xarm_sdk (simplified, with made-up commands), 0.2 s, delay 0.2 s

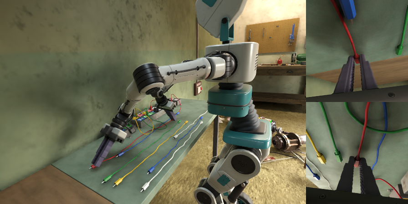R 398 -17 25, -10 -56 -82, 98 -19 1, 13. L 459 584 26, 13 69 -71, -98 18 0, 13. Base. Camera -111 942 450, 55 -79 -27, -83 -56 -7
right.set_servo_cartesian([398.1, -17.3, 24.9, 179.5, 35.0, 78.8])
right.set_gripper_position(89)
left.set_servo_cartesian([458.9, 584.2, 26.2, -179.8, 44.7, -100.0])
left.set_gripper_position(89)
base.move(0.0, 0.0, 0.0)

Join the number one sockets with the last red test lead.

right.set_servo_cartesian([401.7, -12.3, 58.3, 171.0, 30.5, 73.8])
right.set_gripper_position(2)
left.set_servo_cartesian([456.3, 559.9, 59.9, -168.6, 39.8, -91.9])
left.set_gripper_position(2)
base.move(-0.1, 0.0, 0.0)
